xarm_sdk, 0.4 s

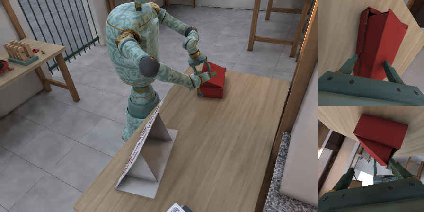R 492 -140 163, 28 87 -41, -83 0 -55, 100. L 458 -6 114, 41 -1 -91, 91 -1 41, 76. Base. Camera 614 -1345 978, -26 72 -64, 96 26 -10
right.set_servo_cartesian([492.1, -140.4, 162.7, -126.6, 46.4, -45.9])
right.set_gripper_position(771)
left.set_servo_cartesian([458.1, -5.7, 114.1, 156.0, 0.1, 89.2])
left.set_gripper_position(584)
base.move(0.0, 0.0, 0.0)

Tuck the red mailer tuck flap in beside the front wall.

right.set_servo_cartesian([492.1, -140.6, 162.6, -126.6, 46.4, -45.9])
left.set_servo_cartesian([445.2, -5.9, 110.2, 171.3, 0.1, 89.2])
left.set_gripper_position(618)
base.move(0.0, 0.1, 0.0)
